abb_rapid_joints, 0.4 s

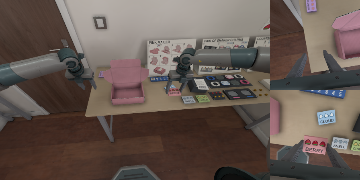R joints 95 51 -109 105 -91 74 -126, 586 -310 110, 0 0 -100, 0 -100 0, 82. L joints 82 47 -87 109 71 -82 61, 638 245 146, 25 0 -97, -4 -100 -1, 62. Torso joints 734. Base. Head -5 48. Camera 133 -8 657, 66 -6 -75, -9 -100 0
T_ROB_R: MoveAbsJ [94.9,50.9,-109.4,105.2,-91.4,73.8,-125.9], vmax, fine, tool0;
T_ROB_R: g_MoveTo 82.4;
T_ROB_L: MoveAbsJ [82.1,46.7,-87.1,109.0,71.0,-82.3,61.0], vmax, fine, tool0;
T_ROB_L: g_MoveTo 62.3;
Set_torso [733.6];
Set_base [0.0,0.0,0.0];
Set_head [-5.1,48.0];

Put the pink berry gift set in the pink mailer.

T_ROB_R: MoveAbsJ [94.8,36.9,-107.4,98.7,-88.5,75.0,-118.9], vmax, fine, tool0;
T_ROB_R: g_MoveTo 72.8;
T_ROB_L: MoveAbsJ [82.2,46.7,-87.1,109.1,71.1,-82.4,61.0], vmax, fine, tool0;
Set_base [-0.1,0.1,0.0];
